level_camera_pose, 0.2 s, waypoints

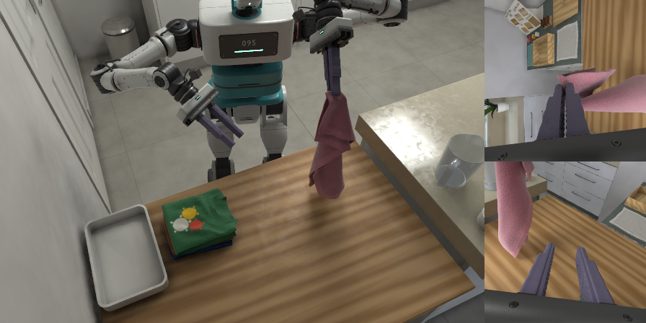R -38 816 745, 73 50 -47, -54 0 -84, 34. L 220 655 755, 4 58 -82, -37 77 52, 4. Base. Camera 1952, -2 78 63, 100 2 0
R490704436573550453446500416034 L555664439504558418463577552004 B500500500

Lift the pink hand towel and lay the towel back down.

R485704434572550452445500416034 L550664434503557418464577552000 B491499519
